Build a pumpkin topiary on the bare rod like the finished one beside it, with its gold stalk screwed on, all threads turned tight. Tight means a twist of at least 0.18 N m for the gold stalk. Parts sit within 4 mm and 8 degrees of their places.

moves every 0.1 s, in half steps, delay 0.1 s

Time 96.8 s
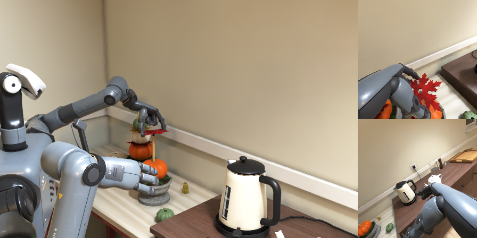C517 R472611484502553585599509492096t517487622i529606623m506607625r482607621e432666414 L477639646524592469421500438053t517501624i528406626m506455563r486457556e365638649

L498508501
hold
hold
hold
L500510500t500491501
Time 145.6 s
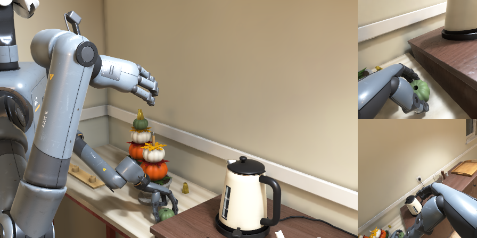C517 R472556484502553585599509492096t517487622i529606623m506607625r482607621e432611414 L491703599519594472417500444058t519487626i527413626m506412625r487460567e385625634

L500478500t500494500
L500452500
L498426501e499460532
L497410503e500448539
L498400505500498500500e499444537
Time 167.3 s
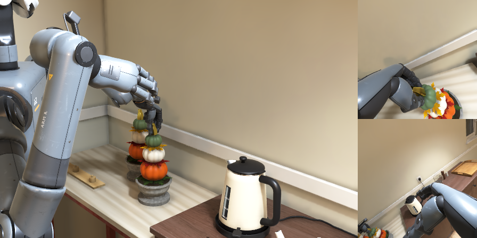C517 R472556483502553585599509492096t517487622i529606623m506607625r482607621e432611414 L479637645500600500440500420018t516472623i525436625m506438623r486457556e384551649

L501506497497604499500
L499506498497606499500
L499504498497602499500
L501504497497584499500
L501506497499562498500
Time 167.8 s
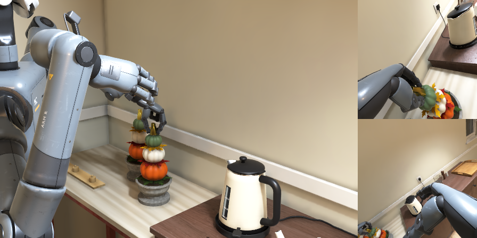C517 R472556484502553585599509492096t517487622i529606623m506607625r482607621e432611414 L479637644500600499400500498018t516472623i525436625m506438624r486457556e377544645

L501504497499534498500
hold
hold
hold
L500506500501520502500t503486496
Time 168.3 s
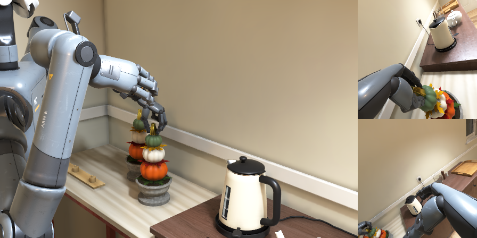C517 R472556484502553585599509492096t517487622i529606623m506607625r482607621e432611414 L479637644501600499401501512018t516473623i525437625m506439623r486457556e377544645

L499506503501540504500
L499506503501552504500
L498506501501562502500
L498504501498568501500
L498504501498578501500
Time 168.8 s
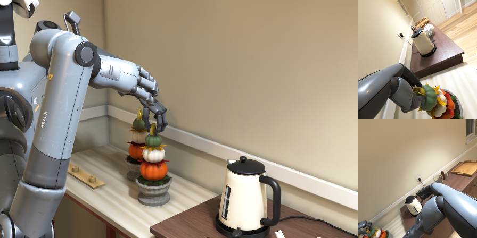C517 R472556483502553585599509492096t517487622i529606623m506607625r482607621e432611414 L479637645500600501418499558018t517472623i525436625m506439624r486457556e383549648

L500506500498590501500
L500504500498582501500
L499504503498564501500
L499504503499538503500
L499504503501516502500t501487497i499510497
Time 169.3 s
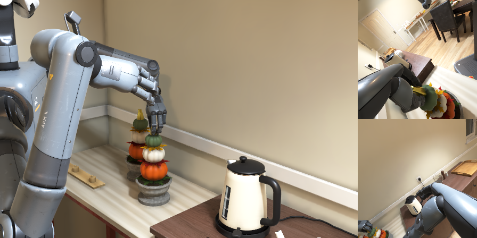C517 R472556483502553585599509492096t517487622i529606623m506607625r482607621e432611414 L479637644500600500468500595018t517472623i525436625m506439624r486457556e395558651

hold
hold
L495500504t501489497i499509497
L493496505t500495499i500504499m500501499
L493496505500498500500t501500500i500499500m500500499
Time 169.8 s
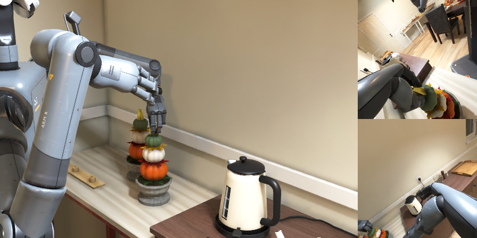C517 R472556483502553585599509492096t517487622i529606623m506607625r482607621e432611414 L479637644500600500470500595019t517472623i525435625m506438624r486457556e395558651

L495498504500492500500t501502500m500499500
L495498504500472500500t501502500i500499500m500499500
L494498502502448499500t500503500i500499500m500499500
L496498501503422501500t500505500i500496500m500496500r500500501
L497498503503404501500t500503500i501495499m500495500r500501505
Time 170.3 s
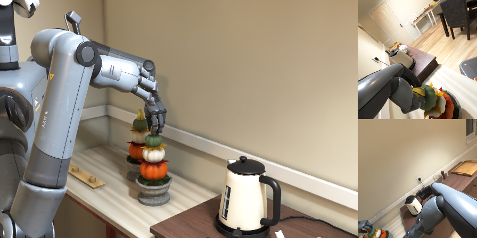C517 R472556484502553585599509492096t517487622i529606623m506607625r482607621e432611414 L478636645499600500437499578027t517476623i525432626m506433625r486457556e387552650

L499500503502414499500t500501500i500497499m500496500r500503506
L500498500501434497500m500497500r500502507
L500498500499446498500m500499500r500501505
L500500500499450498500i500501500m500501500r500500504e479482489
L499500498502450499500
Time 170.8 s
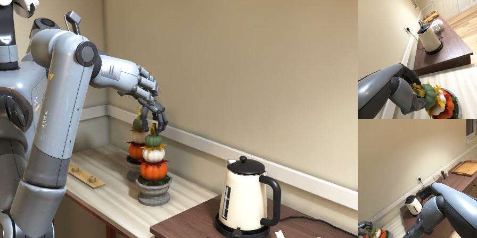C517 R472556484502553585599509492096t517487622i529606623m506607625r482607621e432611414 L478636645499600500403499525032t517477623i526429625m506429624r487460566e378545645

L499498498502452499500
L499500496500454500500
L501500497499454498500e492506501
L502500499499454498500
L503500501500444500500e496520508
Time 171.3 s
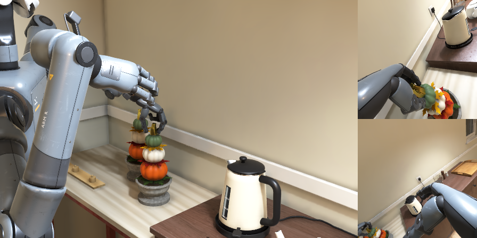C517 R472556484502553585599509492096t517487622i529606623m506607625r482607621e432611414 L478636644499600500402499482031t517477623i526429625m506430624r487460567e375544645

L503502501500424500500
L504500499502406499500
L502500499503394501500
L504498499503388501500
L504500500503386501500
